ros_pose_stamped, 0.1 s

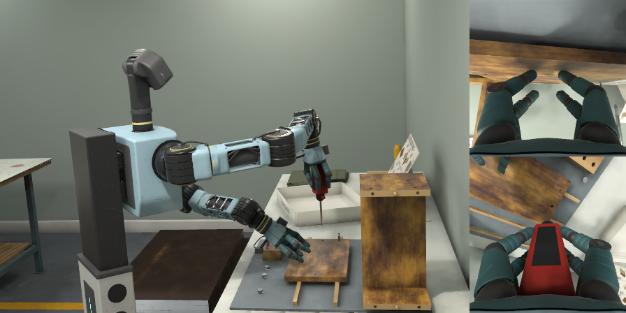R 605 -112 239, 18 -5 -98, 23 97 0, 35, tips 19 -27 129, 19 24 129, -19 25 130, -19 -25 130. L 461 -209 66, 66 -42 -62, 54 84 0, 31, tips 19 23 131, 19 -24 131, -19 -22 131, -19 22 131. Base. Camera -614 -1853 770, 45 87 -20, 88 -47 -6
right_pose: {position: {x: 0.6046, y: -0.1118, z: 0.2389}, orientation: {x: 0.117, y: 0.989, z: -0.013, w: 0.092}}
right_gripper: {position: 0.0347}
right_thumb: {thumb_x: 0.0186, thumb_y: -0.0266, thumb_z: 0.1290}
right_index: {index_x: 0.0186, index_y: 0.0244, index_z: 0.1295}
right_middle: {middle_x: -0.0186, middle_y: 0.0249, middle_z: 0.1300}
right_ring: {ring_x: -0.0186, ring_y: -0.0247, ring_z: 0.1297}
left_pose: {position: {x: 0.4615, y: -0.2089, z: 0.0661}, orientation: {x: 0.252, y: 0.865, z: -0.124, w: 0.417}}
left_gripper: {position: 0.0307}
left_thumb: {thumb_x: 0.0186, thumb_y: 0.0229, thumb_z: 0.1310}
left_index: {index_x: 0.0186, index_y: -0.0240, index_z: 0.1312}
left_middle: {middle_x: -0.0186, middle_y: -0.0224, middle_z: 0.1309}
left_ring: {ring_x: -0.0186, ring_y: 0.0225, ring_z: 0.1308}
base: {forward: 0.0000, left: 0.0000, turn_left: 0.000}

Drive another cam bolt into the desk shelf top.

right_pose: {position: {x: 0.5462, y: -0.0903, z: 0.2533}, orientation: {x: 0.194, y: 0.977, z: -0.019, w: 0.086}}
right_gripper: {position: 0.0198}
right_thumb: {thumb_x: 0.0186, thumb_y: 0.0043, thumb_z: 0.1151}
right_index: {index_x: 0.0186, index_y: -0.0199, index_z: 0.1014}
right_middle: {middle_x: -0.0186, middle_y: -0.0199, middle_z: 0.1020}
right_ring: {ring_x: -0.0186, ring_y: 0.0196, ring_z: 0.1025}
left_pose: {position: {x: 0.4631, y: -0.2081, z: 0.0565}, orientation: {x: 0.252, y: 0.866, z: -0.121, w: 0.414}}
left_gripper: {position: 0.0400}
left_thumb: {thumb_x: 0.0204, thumb_y: 0.0265, thumb_z: 0.1314}
left_index: {index_x: 0.0186, index_y: -0.0304, index_z: 0.1327}
left_ring: {ring_x: -0.0186, ring_y: 0.0224, ring_z: 0.1308}
base: {forward: 0.0000, left: -0.0001, turn_left: 0.000}
